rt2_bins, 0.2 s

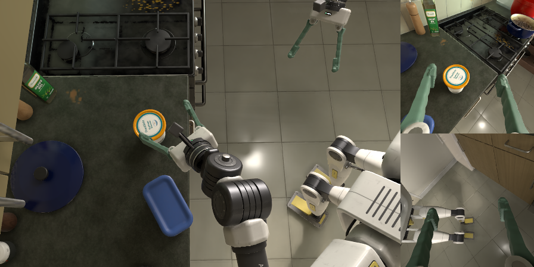R 471 -34 132, -31 69 -66, 94 13 -30, 124. L 659 416 237, 80 -17 -58, -21 -98 0, 124. Camera 437 559 1030, 17 -21 -96, -77 -63 1

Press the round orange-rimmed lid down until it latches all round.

1 128 128 128 128 128 128 0 128 128 128 128 128 128 0
